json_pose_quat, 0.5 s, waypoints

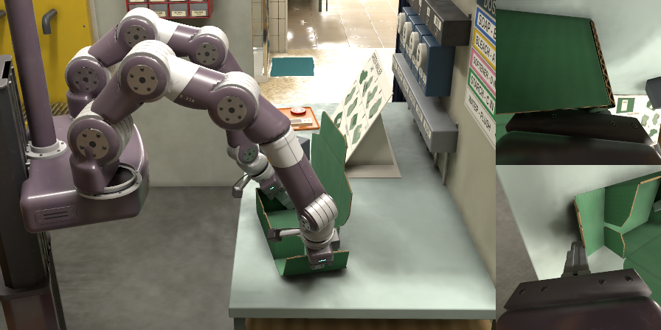R 482 -230 61, 18 45 -87, 8 88 47, 0. L 530 113 28, 59 10 -80, 10 97 20, 30. Base. Camera 47 -1373 909, 22 87 -44, 97 -26 -3
{"right": {"position": [0.482, -0.230, 0.061], "rotation": [0.079, 0.062, 0.966, 0.238], "gripper": 0.000}, "left": {"position": [0.530, 0.113, 0.028], "rotation": [0.303, 0.079, 0.946, 0.080], "gripper": 0.030}, "base": [0.000, 0.000, 0.000]}

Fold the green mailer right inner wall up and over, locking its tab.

{"right": {"position": [0.484, -0.218, 0.035], "rotation": [0.069, 0.059, 0.967, 0.238]}, "left": {"position": [0.530, 0.113, 0.019], "rotation": [0.315, 0.077, 0.942, 0.083]}}
